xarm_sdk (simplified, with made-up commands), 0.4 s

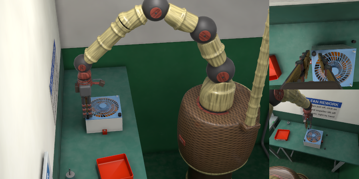R 607 -241 134, 0 0 -100, -27 -96 0, 29. Base. Camera 962 1227 1344, -31 -75 -59, -92 38 0
arm.set_servo_cartesian([606.6, -240.7, 134.0, 180.0, 0.1, -15.9])
arm.set_gripper_position(188)
base.move(0.0, 0.0, 0.0)

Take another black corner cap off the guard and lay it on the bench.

arm.set_servo_cartesian([607.8, -241.1, 116.6, 180.0, 0.1, -15.9])
arm.set_gripper_position(53)
base.move(-0.1, 0.0, 0.0)
